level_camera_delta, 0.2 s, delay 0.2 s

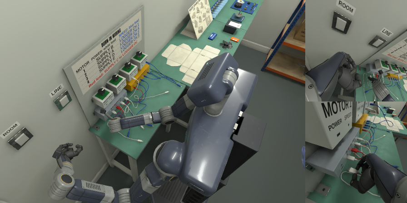R -226 1137 665, -46 87 17, 52 11 85, 5, tips 20 32 107, 18 60 108, 7 46 62, -10 43 56, -22 42 51. L -325 845 366, 37 48 79, 93 -26 -28, 11, tips 17 -28 106, 17 -66 108, 7 -43 74, -10 -40 66, -21 -39 60. Base. Camera 1216, 2 81 59, 100 -2 0

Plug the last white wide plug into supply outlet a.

R497500502504498497495t500508496i502491495m500500500r500500500l500500500 L500500500500500500501t500500500i500500500m500500500r500500500l500500500
